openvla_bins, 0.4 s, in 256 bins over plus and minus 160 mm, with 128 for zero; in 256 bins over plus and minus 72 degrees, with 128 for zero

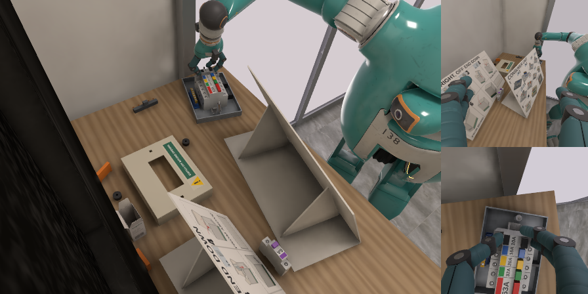R -48 -254 1029, -13 36 93, 87 -41 28, 31, tips 0 -25 145, 12 16 144, -12 31 147. L 401 96 375, -74 -24 63, 63 -58 51, 126, tips 0 75 145, 12 -74 147, -12 -74 147. Base. Camera 739, 7 -62 -78

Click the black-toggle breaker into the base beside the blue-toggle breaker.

127 134 135 128 128 128 33 128 128 128 128 128 128 128 127 127 128 128 128 128 128 128 255 128 128 128 128 128 128 128 128 128 128 128 128
